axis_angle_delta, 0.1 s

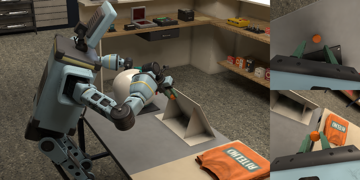R 536 -315 364, 61 6 -79, 63 -65 43, 30. L 467 486 58, 0 0 -100, 96 -29 0, 56. Base. Camera -19 -1827 1139, 21 88 -42, 97 -22 0

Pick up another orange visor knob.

right position: 0.0 0.0 0.0; gripper: 1.7
left position: 0.3 0.4 -2.7; rotation: 0.97 -0.22 0.00 0.5
base: 0.0 0.0 0.0
